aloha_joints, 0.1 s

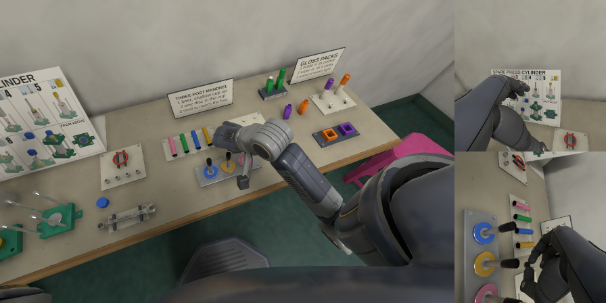R joints 64 21 -88 126 17 -82 -25, 414 -105 117, 32 -23 -92, 59 81 0, 0, tips 18 35 106, 19 56 108, 7 44 66, -10 42 59, -21 41 54. L joints 91 81 -32 133 80 -99 74, 365 323 406, 45 -25 -86, -76 -61 -22, 96, tips 15 12 123, 21 -106 124, 4 -106 125, -13 -107 122, -28 -104 102. Torso joints 591. Base. Head -14 59. Camera 98 -16 636, 50 -13 -86, -25 -97 0
[1.591, 1.408, -0.564, 2.323, 1.396, -1.730, 1.287, 1.00, 0.015, 0.012, 0.123, 0.021, -0.106, 0.124, 0.004, -0.106, 0.125, -0.013, -0.107, 0.122, -0.028, -0.104, 0.102, 1.110, 0.370, -1.529, 2.195, 0.298, -1.425, -0.435, 0.00, 0.018, 0.035, 0.106, 0.019, 0.056, 0.108, 0.007, 0.044, 0.066, -0.010, 0.042, 0.059, -0.021, 0.041, 0.054, 0.591, 0.000, 0.000, 0.000, -0.253, 1.027]

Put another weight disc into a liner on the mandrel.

[1.589, 1.410, -0.565, 2.322, 1.396, -1.730, 1.288, 1.00, 0.015, 0.012, 0.123, 0.021, -0.106, 0.124, 0.004, -0.106, 0.125, -0.013, -0.107, 0.122, -0.028, -0.104, 0.102, 1.172, 0.350, -1.602, 2.205, 0.288, -1.405, -0.472, 0.00, 0.018, 0.037, 0.105, 0.019, 0.053, 0.106, 0.007, 0.044, 0.066, -0.010, 0.042, 0.059, -0.021, 0.041, 0.054, 0.590, 0.000, 0.000, 0.000, -0.251, 1.026]
